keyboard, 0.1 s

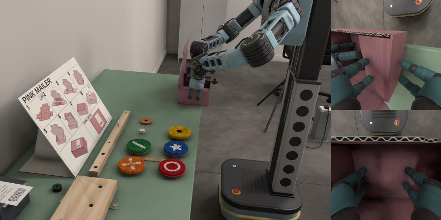R 177 656 1591, -1 100 1, -15 0 -99, 78, tips 19 -47 131, 19 47 131, -19 47 131, -19 -48 131. L 156 617 1463, -5 86 52, -14 50 -85, 60, tips 19 34 117, 19 -42 126, -19 -34 118, -19 34 117. Base. Camera 1432, 2 44 90, 100 -3 0

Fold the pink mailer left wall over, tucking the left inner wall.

R> x4 L> f4 k1 x7
